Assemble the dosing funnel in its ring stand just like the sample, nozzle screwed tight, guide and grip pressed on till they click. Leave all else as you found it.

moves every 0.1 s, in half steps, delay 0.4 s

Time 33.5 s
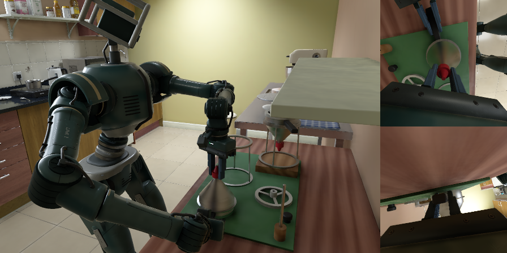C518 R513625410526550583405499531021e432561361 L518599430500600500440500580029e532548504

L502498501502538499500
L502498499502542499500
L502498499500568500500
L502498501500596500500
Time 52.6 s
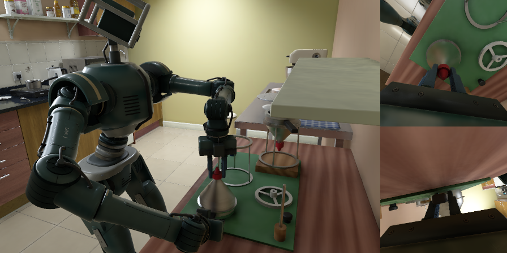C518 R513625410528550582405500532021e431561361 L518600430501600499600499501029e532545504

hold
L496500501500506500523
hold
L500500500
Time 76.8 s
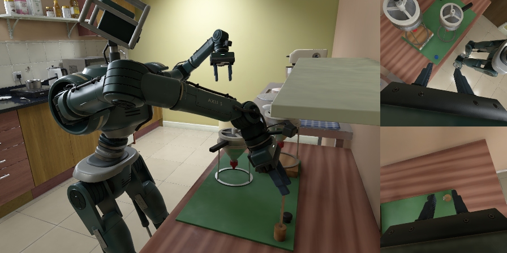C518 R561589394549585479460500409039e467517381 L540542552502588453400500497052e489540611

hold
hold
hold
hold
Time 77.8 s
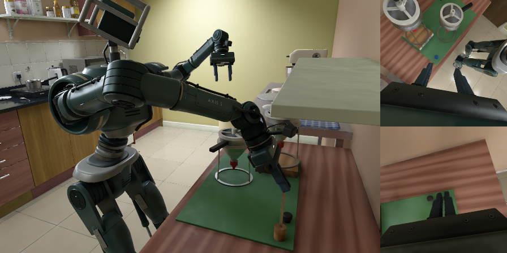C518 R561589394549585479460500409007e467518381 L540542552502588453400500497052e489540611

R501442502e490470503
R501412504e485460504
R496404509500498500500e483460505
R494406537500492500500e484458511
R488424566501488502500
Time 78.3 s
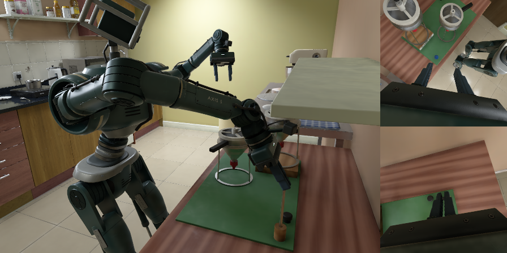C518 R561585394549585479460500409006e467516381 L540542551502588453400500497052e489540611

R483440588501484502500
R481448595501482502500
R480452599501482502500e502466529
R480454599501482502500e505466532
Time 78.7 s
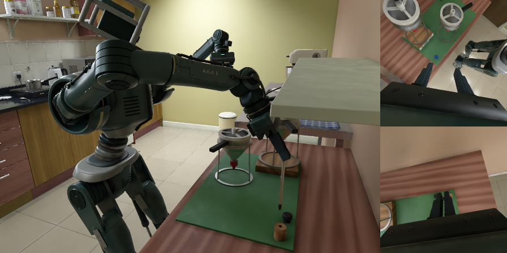C518 R559566399549585481463500407006e463508382 L540542551502588453400500497052e488539611

R480454599500482500500e505470532
R480454597500482500500e505474534
R480452599500482500500e507474538
R480452599500482500500e507474540
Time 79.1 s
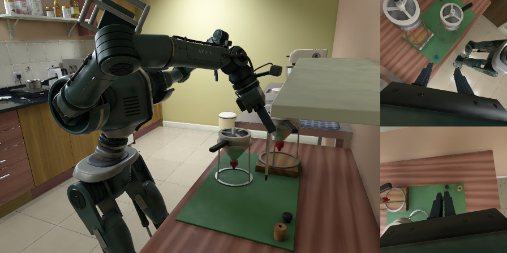C518 R555555419550586487475500403006e463501387 L540542552502588453400500497052e489540611

R480452599502482499500e508476541
R480452597502482499500e508478541
R480452597499482498500e509478545
R480454599499482498500e510480549
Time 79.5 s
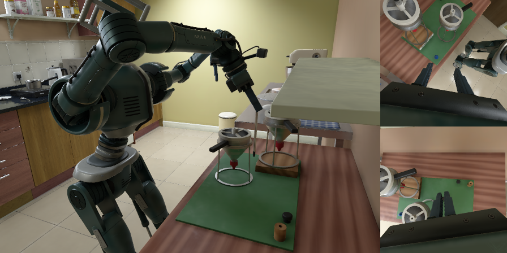C518 R551546440551586493488500401006e464495394 L540542552502588453400500497052e489540611

R481458601501482498500e509482554
R482468597501484498500
R485492577499490498500
R488512553500494500500
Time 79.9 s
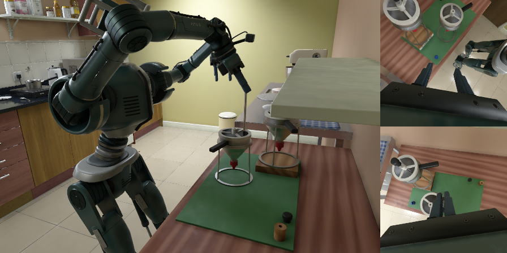C518 R546536461552585500501500400006e466490404 L540542552502588453400500497052e489539611

R494514529
R498506509
R500502500
hold
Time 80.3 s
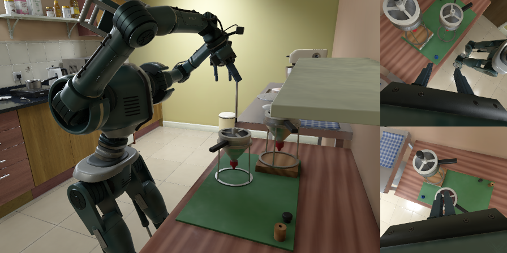C518 R542532479553585505510499401006e468487414 L540542552502588453400500497052e489540611

hold
hold
R501508498
R503516497
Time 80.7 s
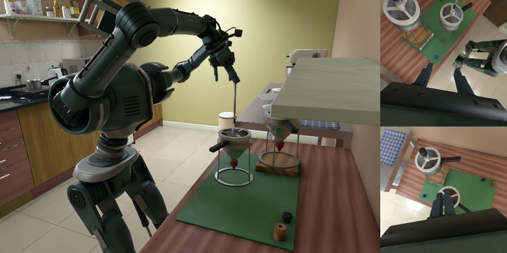C518 R542533481553585506511500401006e469487416 L540542552502588453400500497052e489540611

R503522497
R501522498
R500520500
R500518500
R500512500e498496501
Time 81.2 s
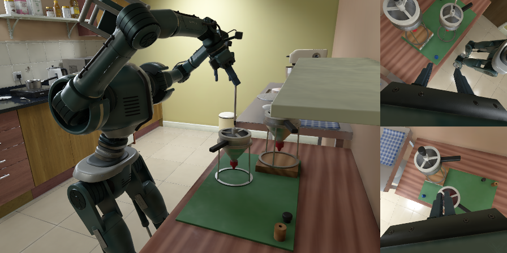C518 R542535481552585506511500401006e470488416 L540542552502588453400500497052e489540611

R500506500
hold
hold
R500520500
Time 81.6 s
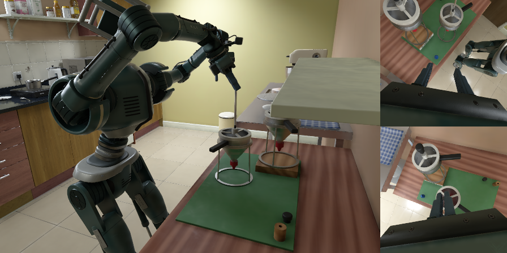C518 R542539481552585506511500401006e471489415 L540542552502588453400500497052e489540611

R498544501
R498558501
R500560500
R501562502e511514503
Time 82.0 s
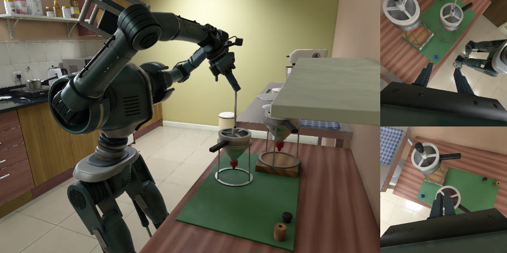C518 R543540481553585506511500401006e470489416 L540543552502588453400500497052e488539611

R501564502e512512507
R498562501
R500560500
R498556501
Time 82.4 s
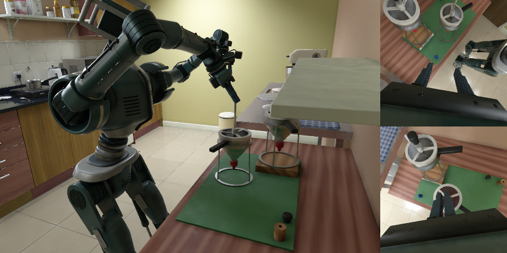C518 R542552481553585506511500401006e473492415 L540542552502588453400500497052e488539611

R500546500
R498532501
R500522500
R500516500
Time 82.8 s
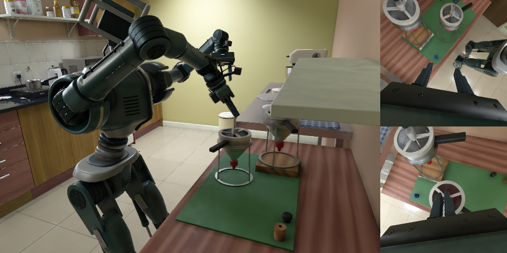C518 R543565481553585506511500401006e476495416 L540542552502588453400500497052e488539611

R500514500
Re499498504
hold
hold
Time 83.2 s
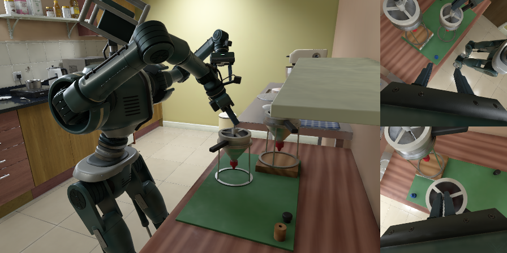C518 R542572481553585506511500401006e478498417 L540542552502588453400500497052e488539611

R500500500
R500500500500500500524
hold
hold
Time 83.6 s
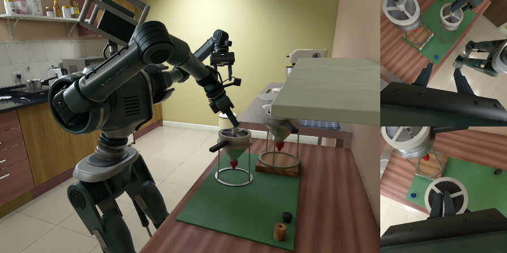C518 R542573481553585506511500401006e478498417 L540542552502588453400500497052e488539611

hold
hold
hold
R500496500500500500527
R500472500
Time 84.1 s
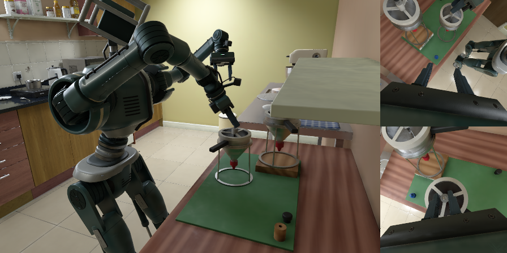C518 R542573481553585506511500401026e478498417 L540542552502588453400500497052e488539611

R503448495500502500500
R512460468504510505500
R522492438505520511500
R531530418506526513500e503522466
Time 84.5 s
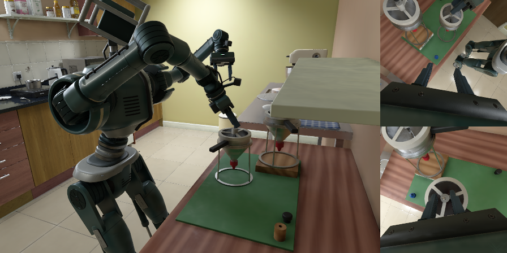C518 R542573481553585506511500401036e478498417 L540542552502588453400500497052e488539611

R532556416506528513500e508532471
R532570416506528513500e513540471
R532572414504528513500
R531570412503528512500
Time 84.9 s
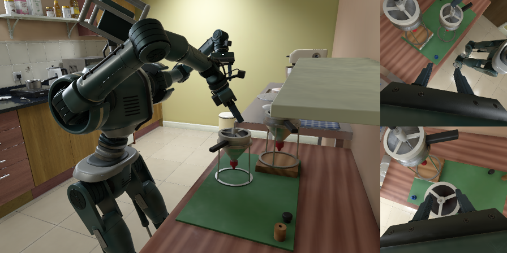C518 R545566475550587504504502400057e476497413 L539542552502588453400500497052e488539611

R531570412503528512500
R534570413503528510500
R532570414501530510500e516550491
R532570414501530510500e516552498
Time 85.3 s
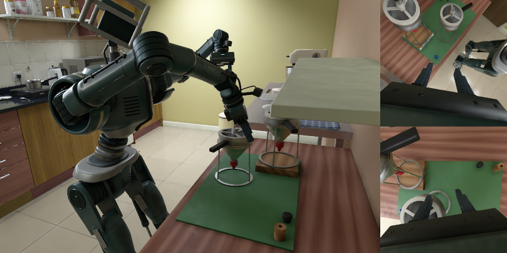C518 R552579457541591498483506402057e479505407 L540542552502588453400500497052e489540611

R532568414501530510500e517558501
R532568414498530509500
R531564418498528509500
R525554433498522507500
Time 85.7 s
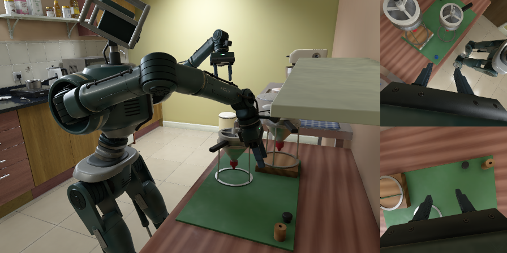C518 R559594438533594492463505407057e482517403 L540542552502588453400500497052e488539611

R519540449499516504500
R511520472498510501500
hold
hold
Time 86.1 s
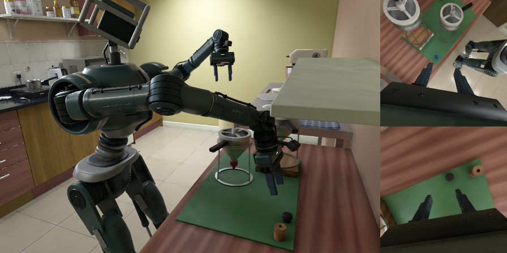C518 R566608421524596486443502418057e486530404 L540542552502588453400500497052e489540611

hold
hold
R505520496
R510540491
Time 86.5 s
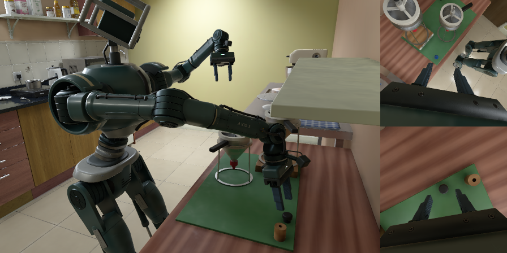C518 R568613414520597484437500422057e487537406 L540542552502588453400500497052e489540611

R510552491501500502500
R510546493
R509536493500498500500
R507526494
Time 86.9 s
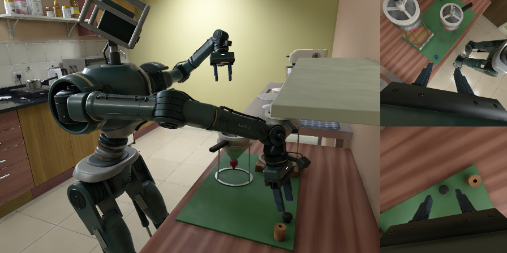C518 R569616413521596484437500422057e488538407 L539542552502588453400500497052e489540611

R503514495
hold
hold
R501500502500500500464
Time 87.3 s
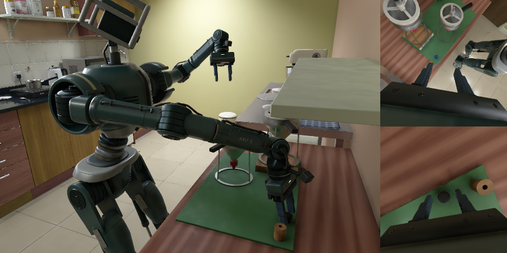C518 R571625411520597484437500422057e489548411 L540542552502588453400500497052e489540611

hold
hold
hold
hold
hold
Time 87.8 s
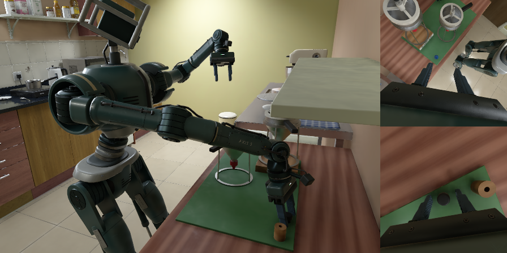C518 R571626411520597484438500422055e489549412 L540542552502588453400500497052e489540611

hold
hold
R500472500
R499442502500500500490
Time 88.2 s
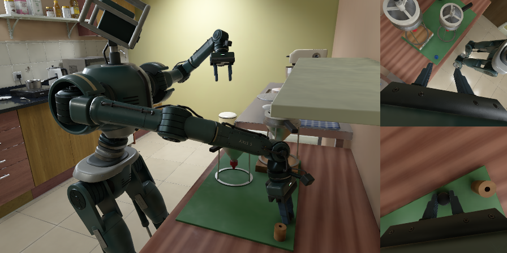C518 R571626411520597484438500422027e489550413 L540542552502588453400500497052e489540611

R495416512500496500500
R487408529501490502500
R479412552501482502500
R473424572502476501500
R467434582501472502500
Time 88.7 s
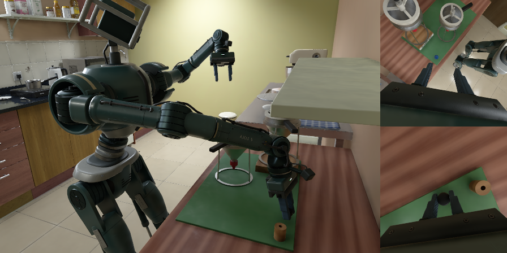C518 R571620411521597484438500422026e489545410 L540542552502588453400500497052e489540611

R467434582501472504500e488442501
R467434582501472504500
R468432584502470501500
R466434585502470499500
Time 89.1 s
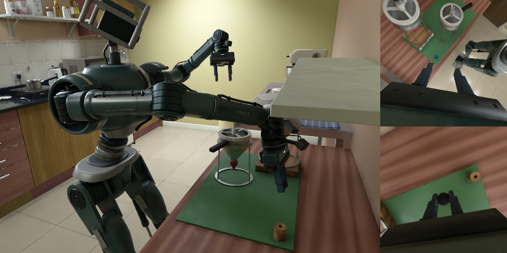C518 R567602421522597487447500415026e486531405 L540542552502588453400500497052e489540611

R467432582502472499500
R467432582500472500500e494458523
R467434582500470500500e493456527
R468434584500472500500
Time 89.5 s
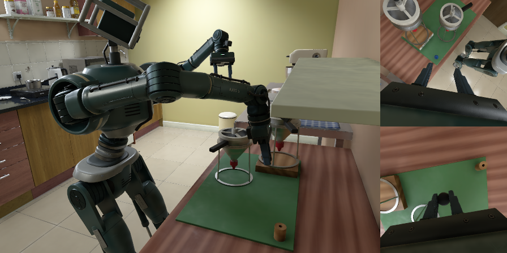C518 R560589439523597492466500406026e484520405 L540543552502588453400500497052e489540611

R466434585500472500500
R464440585499472498500
R465452583501474498500
R472480570502482499500
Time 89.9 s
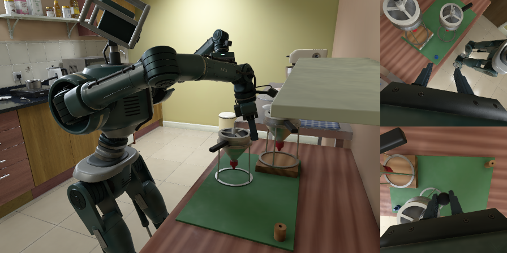C518 R553574456524597497487500401026e482511409 L540542552502588453400500497052e489539611

R481506551500492500500
R489514528
hold
hold
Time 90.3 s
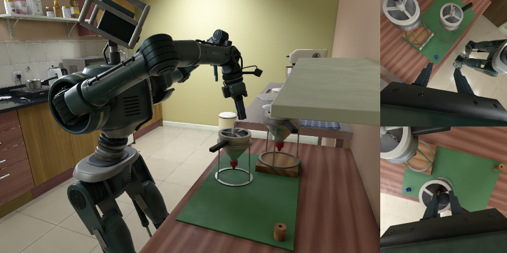C518 R545562474526597502507500400026e482505416 L540542552502588453400500497052e489539611

hold
hold
hold
R498510501
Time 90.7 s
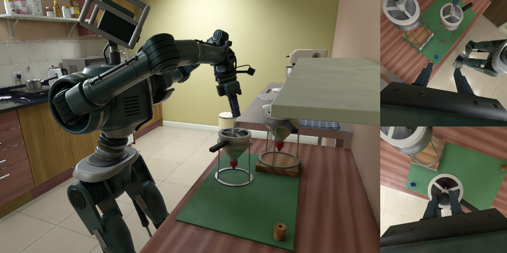C518 R542563481525597502511500401026e483505419 L540543552502588453400500497052e489539611

R498518501
R498522501e500502500
R498520501
R498516501
R500514500
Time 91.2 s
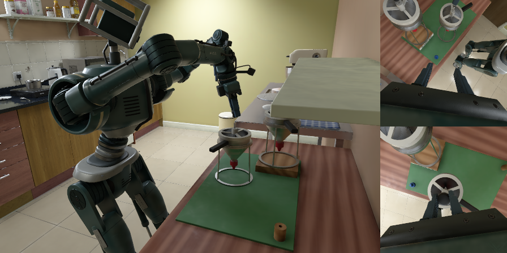C518 R542564481526597502510500401026e483505419 L540542552502588453400500497052e488539611

R500514500
R500514500
hold
hold
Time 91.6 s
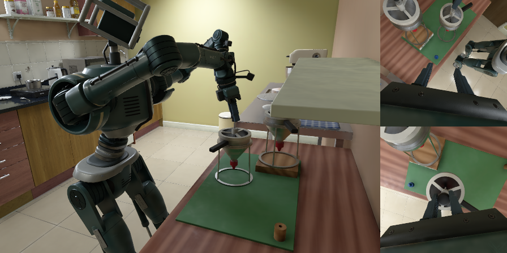C518 R542568481526597502511500401026e483506419 L540542552502588453400500497052e489540611

hold
R500508500
R500518500
R500522500
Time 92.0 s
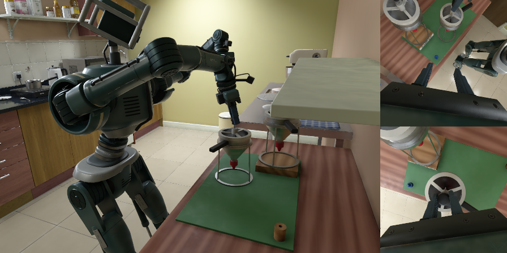C518 R542570481525597502510500401026e484507419 L540542552502588453400500497052e489540611

R498528499
hold
hold
R500530500
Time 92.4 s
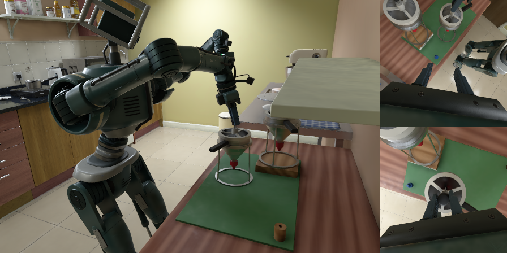C518 R542571481526596503510500401026e484507419 L539542552502588453400500497052e489540611

hold
hold
R498534499
R498540499
R498544499
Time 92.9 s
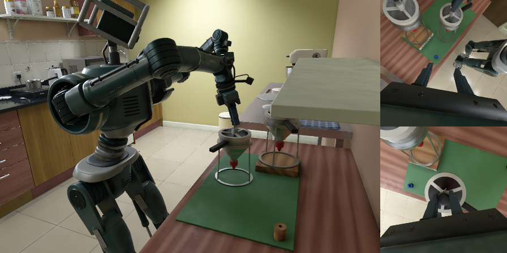C518 R542571481527596503510500401026e484508419 L539542552502588453400500497052e488540611

R498548501
hold
R498548501
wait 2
R498534501
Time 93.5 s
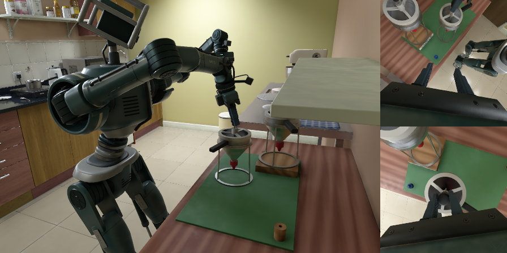C518 R542571481528596503510500401026e484508418 L539542552502588453400500497052e488540611

R498520501
R500506500e501500504
R500496500e499494504
R498494501e499494502
Re498494501
hold
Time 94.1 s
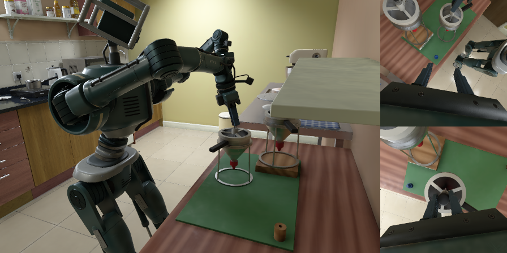C518 R542571481527596503510500401026e484508419 L539543552502588453400500497052e489540611

hold
R500502500
R500504500
R500504500
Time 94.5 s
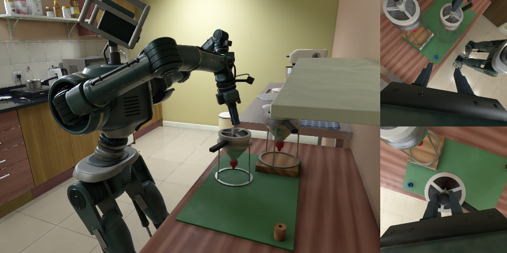C518 R542571481526597502510500401026e484507419 L540542552502588453400500497052e489540611

R500502500500500500521
hold
hold
hold
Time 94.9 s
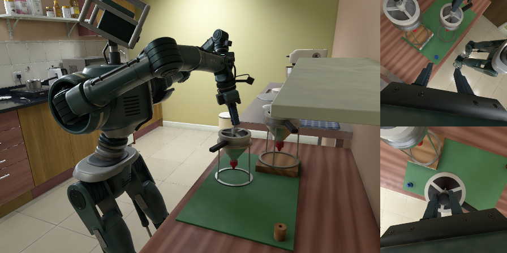C518 R542571481526597502510500401026e484507419 L540542552502588453400500497052e489539611

R500496500500500500534
R498476499
R491450496
R467438487
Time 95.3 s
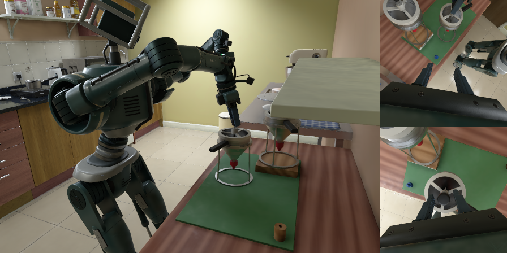C518 R542571481526597502510500401047e484507419 L540542552502588453400500497052e488539611

R440442478
R418454467e453454445
R412466467e449458444
R423478472e458470454
